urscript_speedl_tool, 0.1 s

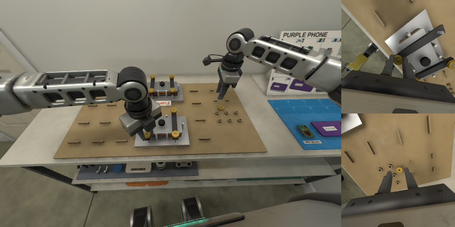R 212 366 422, 0 100 0, 8 0 100, 33. L -83 384 231, 0 100 0, 73 0 68, 23. Base. Head -10 50. Camera 473, 0 76 64, 100 0 0

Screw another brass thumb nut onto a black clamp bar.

speedl(in_tool([0.000, 0.000, 0.000, 0.00, 0.00, 0.00]), a=5) # right
rq_move(178) # right
speedl(in_tool([0.000, 0.000, 0.000, 0.00, 0.00, 2.02]), a=5) # left
rq_move(215) # left
set_base([0.000, 0.000, 0.00])
set_head([0.00, 0.00])
